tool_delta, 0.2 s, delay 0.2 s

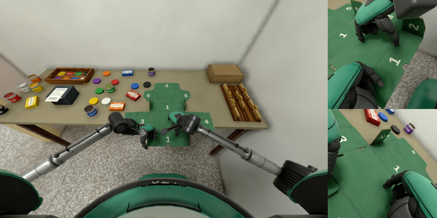R 51 551 296, -1 100 2, -34 -2 94, 65, tips 17 -9 123, 16 98 125, 6 44 75, -10 40 66, -21 39 60. L -67 537 194, 13 91 -40, -56 -26 -79, 29, tips 15 -16 125, 16 -77 125, 6 -44 75, -10 -40 67, -21 -39 59. Base. Head 0 49. Camera 1345, 0 80 60, 100 0 0

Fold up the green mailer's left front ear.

R500498507503500500496t501501500i500493502m500500500r500500500l501500500 L499499500500500500501t500499500i499499501m500500500r500500500l500500500 B500500500 E499500
